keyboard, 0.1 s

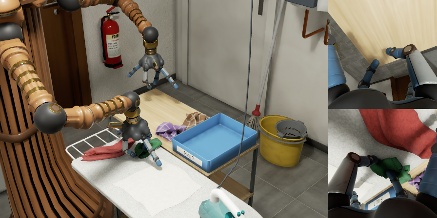R -140 1222 1666, 7 99 12, 75 -13 65, 42, tips 0 -31 179, 146 0 158, 0 31 178, -145 0 159. L -86 1145 2161, 0 100 0, -50 0 -87, 34, tips 0 27 179, 146 0 157, 0 -27 179, -146 0 158. Base. Camera 2124, -1 52 86, 100 2 0

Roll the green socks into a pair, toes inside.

R> d1 x1 thumb 0 3 0 middle 0 -2 0
